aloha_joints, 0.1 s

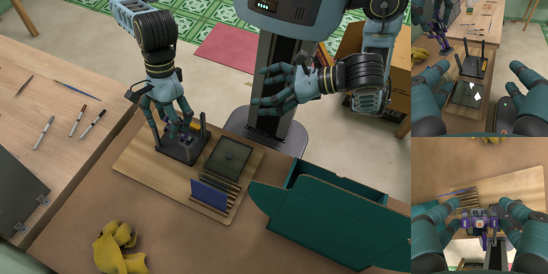R joints 82 33 -65 92 -105 94 -21, 557 -104 272, 28 16 -95, -20 -96 -22, 54, tips 18 -35 131, 19 35 131, -19 38 131, -19 -37 131. L joints 13 16 -2 137 -104 96 -117, 378 59 286, 19 -86 -47, -98 -21 0, 83, tips 19 50 131, 19 -50 131, -19 -50 131, -19 50 131. Torso joints 693. Base. Camera 884 183 870, -47 -27 -84, -46 89 -3
[0.221, 0.284, -0.028, 2.399, -1.814, 1.675, -2.043, 0.75, 0.019, 0.050, 0.131, 0.019, -0.050, 0.131, -0.019, -0.050, 0.131, -0.019, 0.050, 0.131, 1.425, 0.570, -1.131, 1.613, -1.837, 1.643, -0.374, 0.48, 0.018, -0.035, 0.131, 0.019, 0.035, 0.131, -0.019, 0.038, 0.131, -0.019, -0.037, 0.131, 0.693, 0.000, 0.000, 0.000]

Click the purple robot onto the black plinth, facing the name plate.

[0.221, 0.284, -0.028, 2.400, -1.814, 1.675, -2.043, 0.75, 0.019, 0.050, 0.132, 0.019, -0.050, 0.131, -0.019, -0.050, 0.131, -0.019, 0.050, 0.131, 1.425, 0.545, -1.105, 1.564, -1.781, 1.741, -0.016, 0.49, 0.018, -0.035, 0.132, 0.019, 0.036, 0.131, -0.019, 0.022, 0.129, -0.019, -0.022, 0.129, 0.693, 0.000, 0.000, 0.000]
